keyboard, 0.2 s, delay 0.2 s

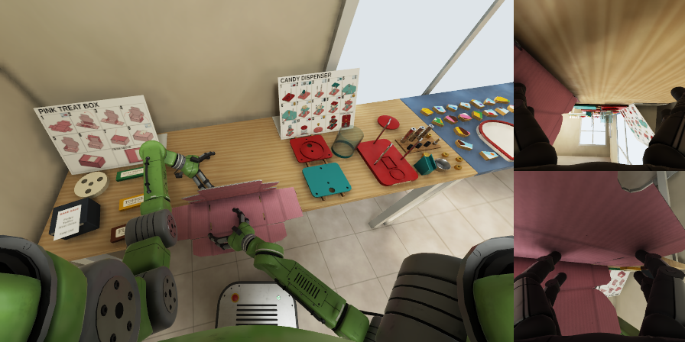R -118 725 254, -61 56 56, -65 5 -75, 108, tips 19 -63 146, 18 61 147, -18 63 146, -18 -62 147. L -184 697 472, 70 70 13, -18 0 98, 126, tips 18 100 127, 18 -103 128, -18 -103 128, -18 100 130. Base. Head 0 55. Camera 1603, 0 82 57, 100 0 0

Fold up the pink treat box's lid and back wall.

R> z4 index 0 0 -1 L> a4 f5 w16
